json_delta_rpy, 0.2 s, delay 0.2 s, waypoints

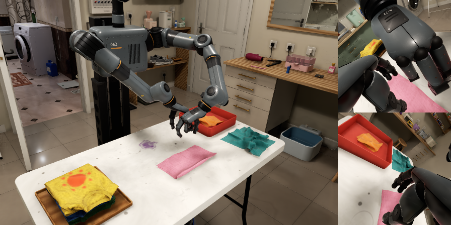R 491 107 133, 10 -1 -100, 24 97 2, 60, tips 16 8 124, 27 85 124, 6 85 124, -13 40 67. L 570 89 136, -5 -1 -100, 24 97 -2, 60, tips 17 -8 123, 27 -85 125, 6 -85 125, -13 -40 67. Base. Camera 1366 -594 735, -73 53 -43, 57 82 4

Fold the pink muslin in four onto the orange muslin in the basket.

{"right": {"position": {"x": 36.2, "y": -18.8, "z": -27.2}, "rotation": {"roll": 0.5, "pitch": -0.2, "yaw": 11.7}, "thumb": {"thumb_x": 0.2, "thumb_y": 0.4, "thumb_z": 0.0}, "index": {"index_x": 0.0, "index_y": 1.0, "index_z": 0.0}, "middle": {"middle_x": 0.0, "middle_y": 0.2, "middle_z": 0.0}, "ring": {"ring_x": -0.1, "ring_y": 0.0, "ring_z": -0.5}}, "left": {"position": {"x": 38.2, "y": -7.5, "z": -26.6}, "rotation": {"roll": -0.5, "pitch": -0.3, "yaw": 12.0}, "thumb": {"thumb_x": 0.1, "thumb_y": 0.4, "thumb_z": 0.0}, "index": {"index_x": -0.2, "index_y": 0.7, "index_z": 0.0}, "middle": {"middle_x": 0.0, "middle_y": -1.0, "middle_z": 0.0}, "ring": {"ring_x": -0.1, "ring_y": -0.2, "ring_z": -0.8}}, "base": {"forward": -0.2, "left": 0.0, "turn_left": 0.0}}
